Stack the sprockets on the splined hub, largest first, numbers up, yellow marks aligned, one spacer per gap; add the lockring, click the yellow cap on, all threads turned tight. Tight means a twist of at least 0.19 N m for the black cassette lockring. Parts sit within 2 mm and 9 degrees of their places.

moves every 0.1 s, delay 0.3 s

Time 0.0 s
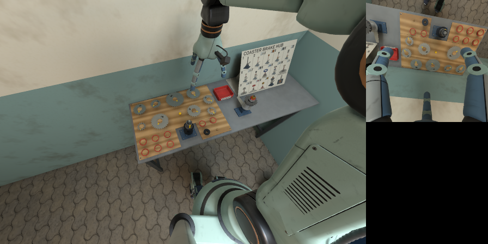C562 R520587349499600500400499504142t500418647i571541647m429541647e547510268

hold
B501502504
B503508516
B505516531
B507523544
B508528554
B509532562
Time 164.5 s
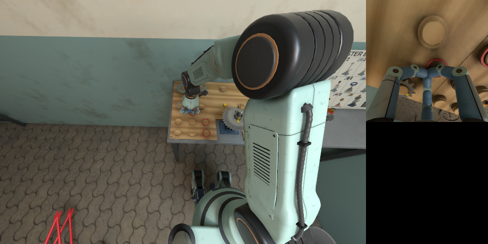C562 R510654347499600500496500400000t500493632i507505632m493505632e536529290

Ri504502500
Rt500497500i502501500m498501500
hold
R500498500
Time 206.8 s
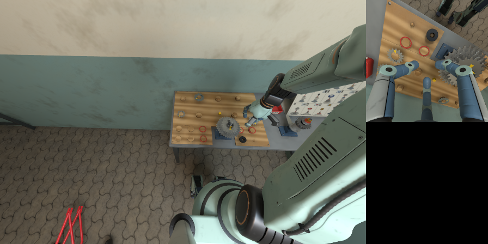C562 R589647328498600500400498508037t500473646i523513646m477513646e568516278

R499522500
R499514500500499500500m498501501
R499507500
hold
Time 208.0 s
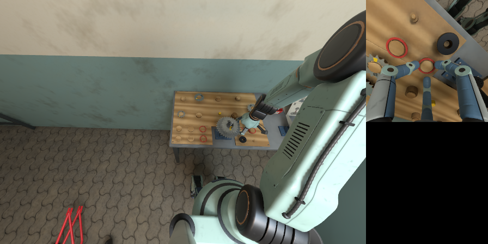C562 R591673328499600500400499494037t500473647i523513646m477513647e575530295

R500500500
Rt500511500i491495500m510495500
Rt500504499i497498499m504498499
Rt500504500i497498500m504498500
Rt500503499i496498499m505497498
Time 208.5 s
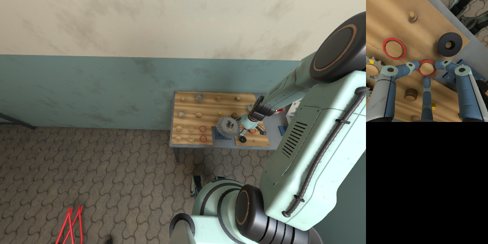C562 R591675328499600500400499494037t500473647i523513646m477513647e576532297

Rt500507498i492496497m509495496
hold
hold
hold
R500498500
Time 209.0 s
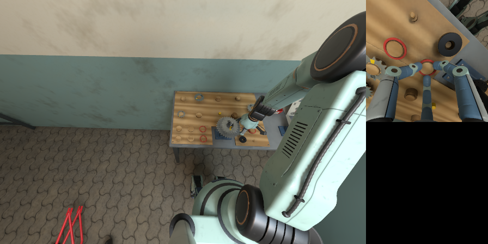C562 R591674328499600500400500494027t500480646i520511647m480511647e576532297

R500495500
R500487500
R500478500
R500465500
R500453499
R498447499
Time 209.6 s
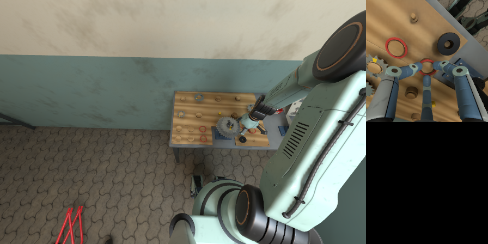C562 R591672328499600500400499494027t500480646i520511647m480511647e575530295

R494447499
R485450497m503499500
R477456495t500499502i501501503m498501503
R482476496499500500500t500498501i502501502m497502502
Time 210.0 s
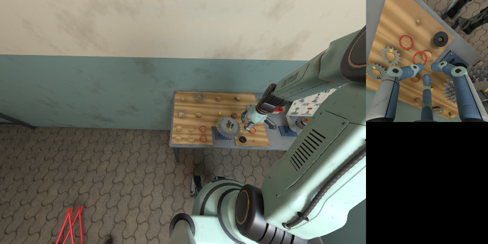C562 R590653328499600501400500494015t500485645i514508644m487508644e570519282

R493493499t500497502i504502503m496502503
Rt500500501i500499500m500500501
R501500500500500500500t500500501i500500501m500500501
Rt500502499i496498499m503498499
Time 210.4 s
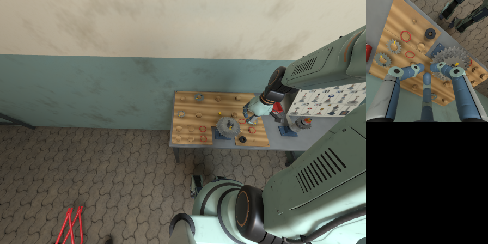C562 R584636327500600501400500494015t500485646i514508646m487508645e563511269

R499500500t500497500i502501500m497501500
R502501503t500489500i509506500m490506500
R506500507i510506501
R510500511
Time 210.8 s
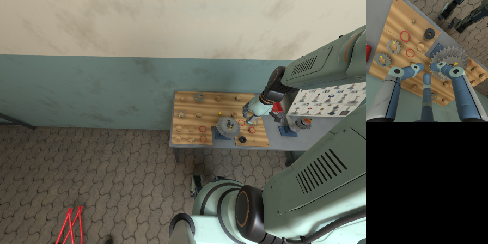C562 R583635326500600500400500494016t500484647i514508646m487508646e562511269

R514500516500501500500
R520504521500506500500
R524510526500512500500
R521521524500516500500
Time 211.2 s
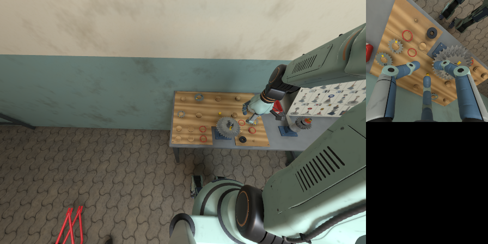C562 R585636329500600500400500494035t500474647i522513647m478513646e564512271

R515531517500517500500
R509539510501517500500
R506541506501516500500
R504542504501516500500
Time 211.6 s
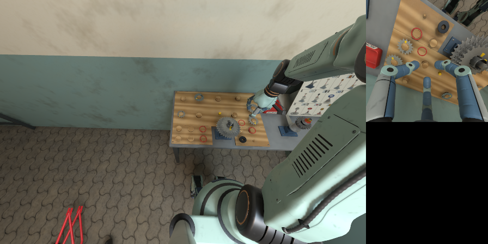C562 R594640339499600499400499509038t500473647i523513647m477514646e569518281

R502542503500517500500
R500536501500512500500
R500528500501506499500
R500519500
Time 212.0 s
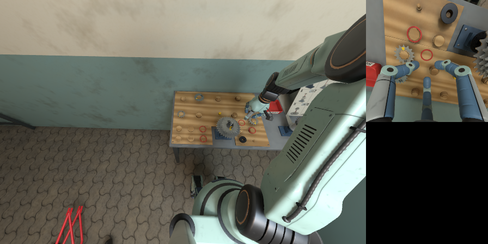C562 R597658343499600500406499533038t500473647i523513647m477514646e575528292

R500514500
R500508500500500500500
hold
hold
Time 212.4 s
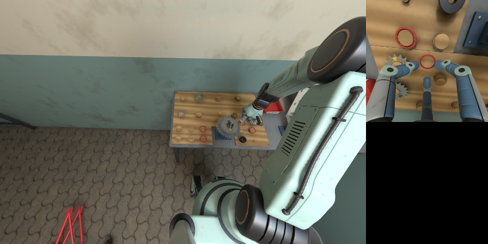C562 R598671343500600500410500544038t500473647i523513647m477514646e578535299

R499503499
R498506498
R498508499
R499508500
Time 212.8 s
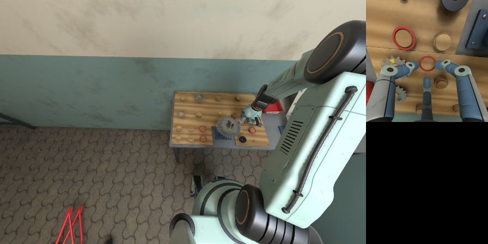C562 R598673343500600500410500545038t500473647i523513647m477514646e578536300

R500506500
R500504500
hold
hold
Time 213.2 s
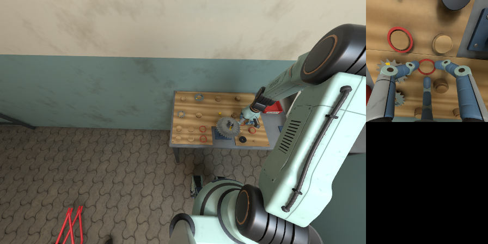C562 R597676342500600500410500544038t500473647i523513647m477514646e578538302

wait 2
R501501500
R501502500
hold
R500501500
hold
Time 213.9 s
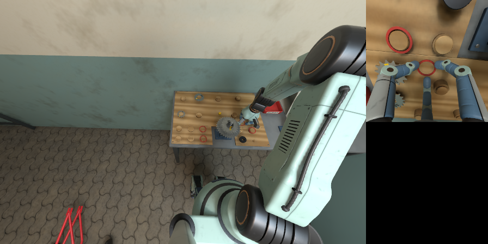C562 R597677342500600500410500544038t500473647i523513647m477514646e579539302

hold
Rt500502499i498499499m502499499
Rt500505499i494496498m506496498
Rt500506498i493496497m507496497
Rm505497498
Ri495497498m505497498
Rm504498499
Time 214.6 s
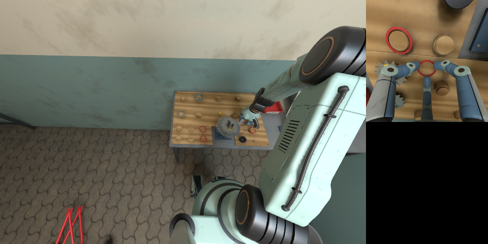C562 R597677342499600500410500544031t500476646i520512646m479512645e579539302

hold
hold
R500500500
R500499500
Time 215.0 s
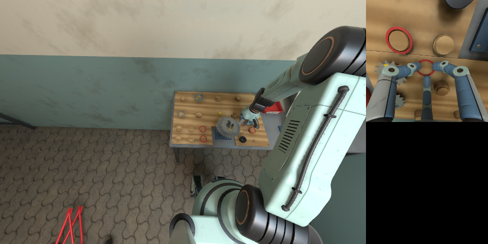C562 R597677342500600500410500544028t500477645i518511645m481511645e579539303

R500497500
R500495500
R500489500
R500480499500499501500
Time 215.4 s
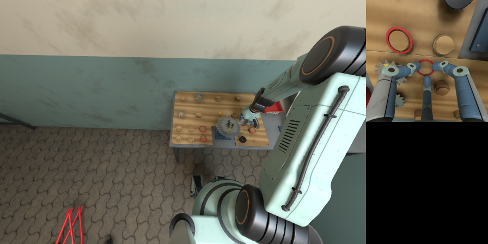C562 R597677342500600500410500544028t500477645i518510645m481511645e579539302

R498466498500496501500
R496455498500492500500
R492450496499489500500
R487452493499488500500
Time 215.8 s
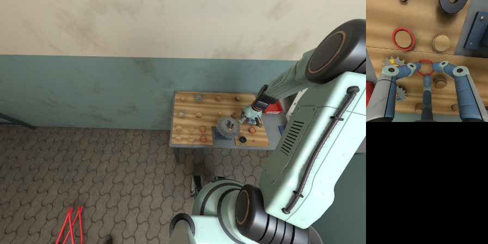C562 R597670342499600500410499543028t500477645i518510645m481511645e578536300

R481455489499488500500
R476458486499488500500
R469465482499488500500
R464472479499488500500
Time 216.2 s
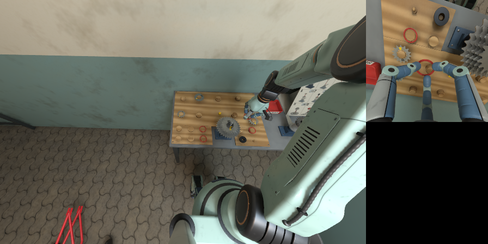C562 R593649340499600500404499528028t500477645i518510645m481511645e572523288

R460481477499487500500i497498499
R458489476499488501500
R461501478499489501500
R467512481499490501500
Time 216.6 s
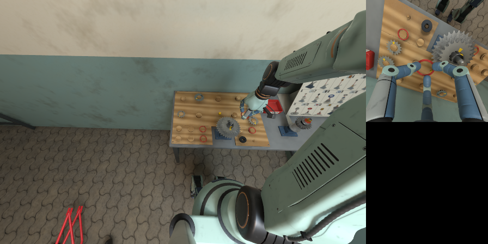C562 R579635331500600500401500510028t500477645i518510645m481511645e563513273

R480518489500494501500
R493518497500498501500
R500513500
R501508500
